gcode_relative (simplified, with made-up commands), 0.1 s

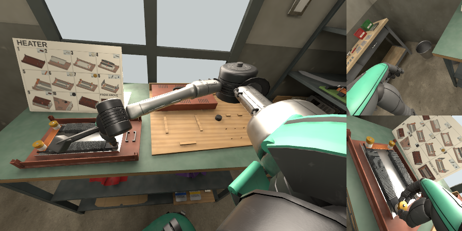R 447 -42 61, 0 0 -100, 100 10 0, 14, tips 12 32 124, 24 59 124, 6 64 125, -10 43 56, -22 42 51. L 377 425 166, -1 0 -100, -85 -52 1, 96, tips 15 12 123, 21 -106 124, 4 -106 125, -13 -107 122, -28 -104 102. Base. Head -35 37. Camera 140 -49 447, 55 -46 -70, -57 -82 9

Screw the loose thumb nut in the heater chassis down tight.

T1 G91 G1 X0.0 Y0.0 Z0.0 A-0.1 B0.2 C-1.7 S0.0
